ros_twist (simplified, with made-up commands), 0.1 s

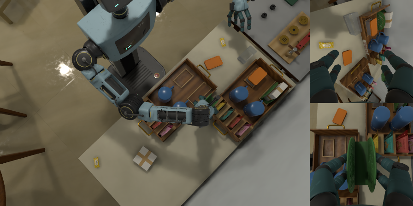R 569 36 1003, 0 45 -89, 100 1 0, 44, tips 19 -30 131, 19 30 131, -19 29 131, -19 -29 131. L 398 462 994, 63 -32 -71, 67 -25 70, 94, tips 19 55 131, 19 -55 131, -19 -55 131, -19 55 131. Base. Camera 503 -234 2021, -11 10 -99, 70 72 -1

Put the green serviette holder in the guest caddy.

right_twist: {linear: {x: 0.000, y: 0.000, z: 0.000}, angular: {x: 0.00, y: 0.00, z: 0.00}}
right_gripper: {position: 0.029}
right_thumb: {thumb_x: 0.000, thumb_y: 0.000, thumb_z: 0.000}
right_index: {index_x: 0.000, index_y: 0.000, index_z: 0.000}
right_middle: {middle_x: 0.000, middle_y: 0.000, middle_z: 0.000}
right_ring: {ring_x: 0.000, ring_y: 0.000, ring_z: 0.000}
left_twist: {linear: {x: -0.002, y: 0.003, z: -0.001}, angular: {x: 0.00, y: 0.00, z: 0.00}}
left_gripper: {position: 0.094}
left_thumb: {thumb_x: 0.000, thumb_y: 0.000, thumb_z: 0.000}
left_index: {index_x: 0.000, index_y: 0.000, index_z: 0.000}
left_middle: {middle_x: 0.000, middle_y: 0.000, middle_z: 0.000}
left_ring: {ring_x: 0.000, ring_y: 0.000, ring_z: 0.000}
cmd_vel: {linear: {x: -0.146, y: 0.150}, angular: {z: 0.01}}
